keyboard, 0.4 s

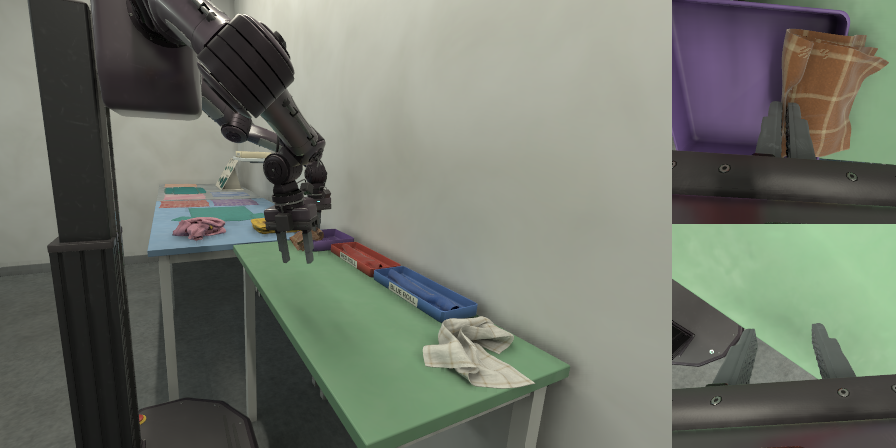R -81 243 764, 15 99 7, 93 -12 -34, 50. L -67 295 1304, 3 100 2, -90 3 -42, 4. Base. Camera 365, 1 21 98, 100 -3 0

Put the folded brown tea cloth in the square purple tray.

L> d22 f3 w11 i1 l2 z2
